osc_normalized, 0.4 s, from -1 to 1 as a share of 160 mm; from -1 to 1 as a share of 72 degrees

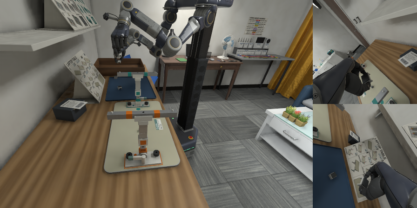R 556 -119 1011, 22 -19 -96, 88 45 11, 11, tips 15 29 124, 15 65 125, 7 45 62, -10 42 56, -22 42 51. L 625 249 1141, 5 9 -99, -52 -85 -10, 10, tips 15 -30 124, 15 -66 125, 7 -45 62, -10 -43 56, -22 -42 51. Base. Camera 772 1015 1298, -39 -77 -51, -91 42 5

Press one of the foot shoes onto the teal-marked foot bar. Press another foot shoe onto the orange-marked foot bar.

[0.000, 0.006, 0.000, 0.000, 0.000, 0.000, 1.00, 0.000, 0.000, 0.000, 0.000, 0.000, 0.000, 0.000, 0.000, 0.000, 0.000, 0.000, 0.000, 0.000, 0.000, 0.000, 0.056, 0.247, 0.063, 0.006, -0.004, -0.001, 1.00, 0.000, 0.000, 0.000, 0.000, 0.000, 0.000, 0.000, 0.000, 0.000, 0.000, 0.000, 0.000, 0.000, 0.000, 0.000, 0.000, 0.000, 0.000]
